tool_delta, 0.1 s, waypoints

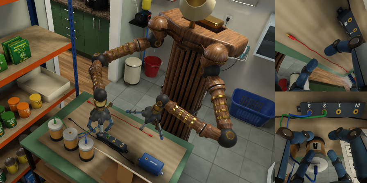R -118 1187 982, 2 100 -9, 22 -10 -97, 56, tips 0 -38 179, 37 0 179, 0 38 179, -38 0 178. L 166 1183 1037, -29 95 9, -48 -6 -88, 29, tips 0 24 163, 146 0 157, 0 -24 163, -146 0 158. Base. Camera 1364, 7 65 76, 99 -11 0

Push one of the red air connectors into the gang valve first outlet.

R500500500500500500499t500501500i499500500m500500500r501500500 L539429528507530505500t500500500i499500501m500500500r500500500 B500501500
